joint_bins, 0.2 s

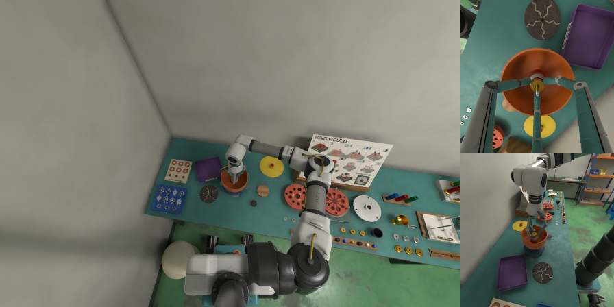R joints 75 29 -94 92 -105 80 -109, 479 -32 147, 1 0 -100, 100 -9 1, 30, tips 0 -21 199, 19 11 199, -18 10 199. Torso joints 489. Base. Camera 43 -7 1226, 48 0 -88, -1 -100 0

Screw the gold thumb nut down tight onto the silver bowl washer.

129 128 127 128 128 127 108 34 128 130 128 126 127 128 130 127 128 128 128 128 128
